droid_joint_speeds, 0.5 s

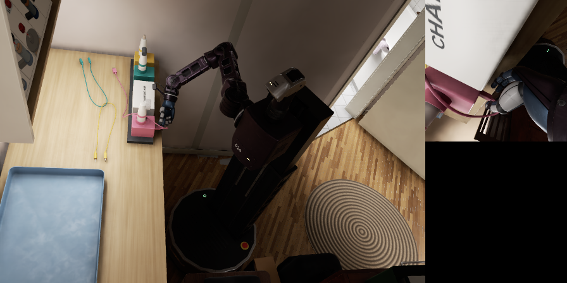R joints 92 130 -130 111 -39 46 -99, 219 -377 47, 75 67 -2, -6 4 -100, 28, tips 12 19 105, 20 60 105, 5 60 105, -9 35 53, -18 33 49. Torso joints 670. Base. Camera 933 377 1290, -54 -35 -77, -75 62 24

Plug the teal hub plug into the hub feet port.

[-0.74, 0.19, 0.75, 0.06, 0.00, 0.49, 0.45, 0.58, 0.000, -0.003, 0.000, 0.000, 0.003, 0.000, 0.000, 0.002, 0.000, 0.000, -0.002, 0.004, 0.001, 0.000, 0.002, -0.001, 0.000, 0.000, 0.000]
